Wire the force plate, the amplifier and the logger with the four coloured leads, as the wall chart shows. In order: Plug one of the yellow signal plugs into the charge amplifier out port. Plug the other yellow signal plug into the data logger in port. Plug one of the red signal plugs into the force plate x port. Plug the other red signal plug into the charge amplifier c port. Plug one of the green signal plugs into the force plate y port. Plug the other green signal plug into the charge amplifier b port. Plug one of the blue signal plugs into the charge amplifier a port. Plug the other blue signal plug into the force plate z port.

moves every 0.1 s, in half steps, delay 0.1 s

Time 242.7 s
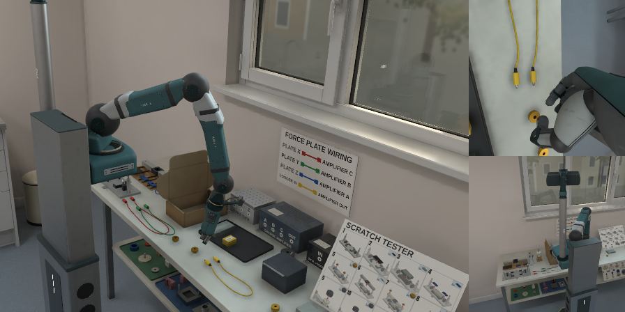C521 R488730636488579560461552424011t518528606i518566608m506544574e472590630

R517500494490528519500
R518502496488528519500
R520502496486528519500
R519504494486528519500
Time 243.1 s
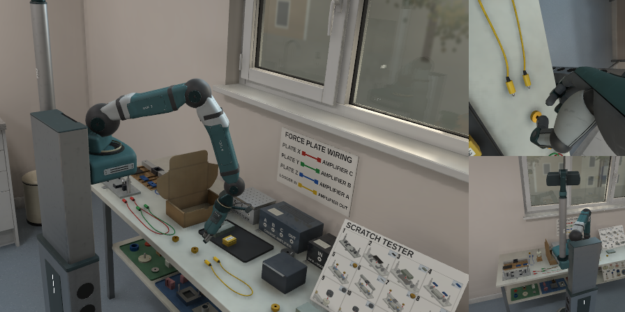C521 R492731635490582556438538431011t518528606i518566608m506544574e474596630

R519506492486528519500
R517510494484526520500
R517512494484524520500
R517516494483522518500
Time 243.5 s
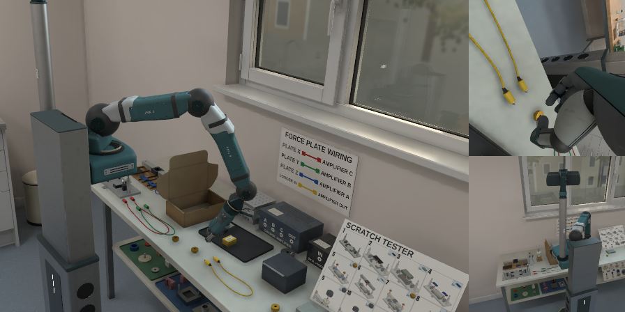C521 R496732633487587548420520443011t518528606i518566608m506544574e477605630

R515522495485520515500
R512530497486516513500
R510536498490512508500
R505536497495506503500
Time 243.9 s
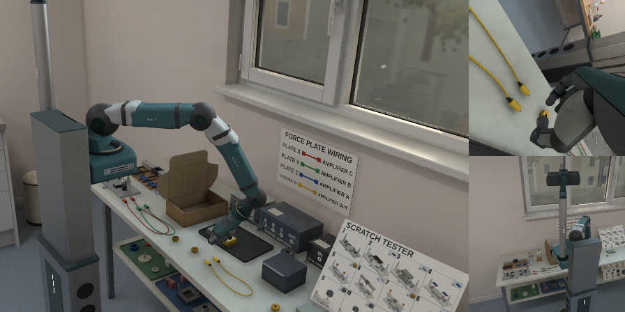C521 R499738632483590540412504453011t518528606i518566608m506544574e478618631

R502532498
R500518500500500500500
R500504500
hold
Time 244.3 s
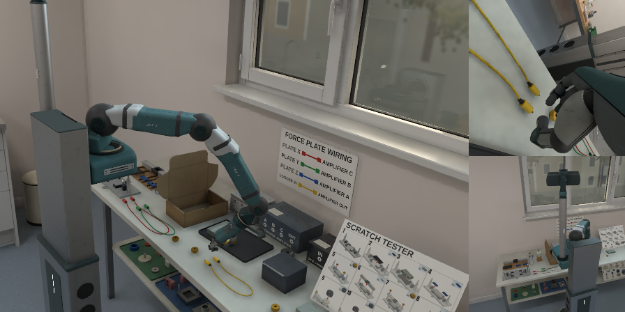C521 R499743632483591539411502455011t518528606i518566608m506544574e478623631

hold
R491516498
R485534497
R487540497500502500500
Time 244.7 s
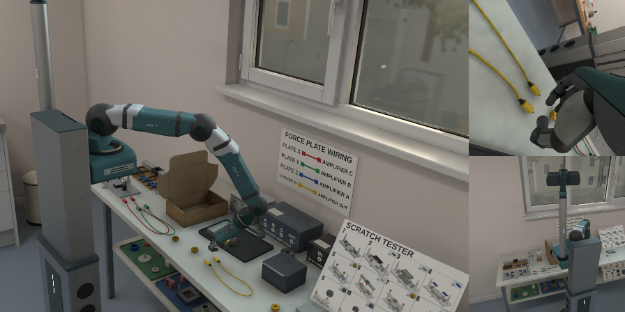C521 R498746632483591539411503455011t518528606i518566608m506544574e478625630

R489538498
R494532499
R498528500
R500522500
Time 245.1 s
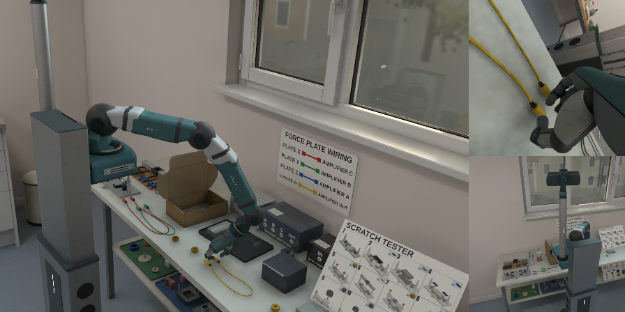C521 R496754631483591539410502456011t518528606i518566608m506544574e478632630

R500516500
R500510500
hold
Ri499501501
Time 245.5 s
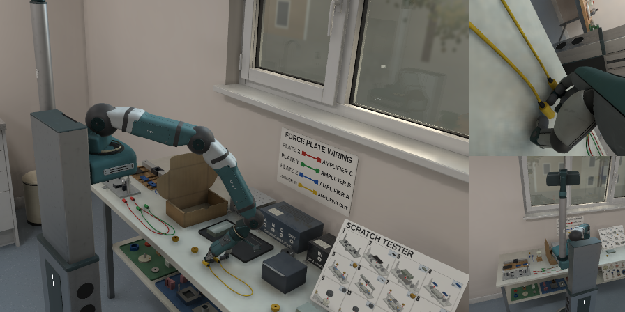C521 R496756631483591539410502456011t517528606i518565607m506544574e477634630

hold
Rt500505500i500496501
hold
hold
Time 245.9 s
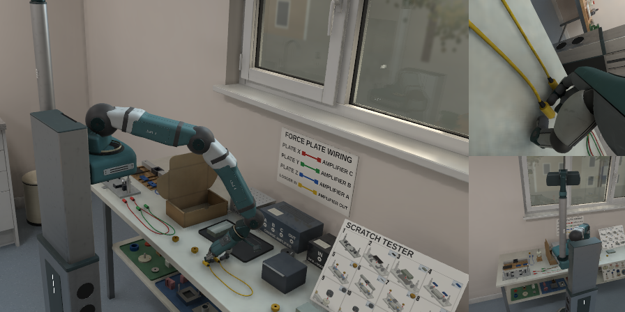C521 R496756631483591539410502456008t517531606i518564607m506544574e477634630

Ri500496501
Rt500501500i500496501
Rt500502500i500496501
Rt500499499i500499500
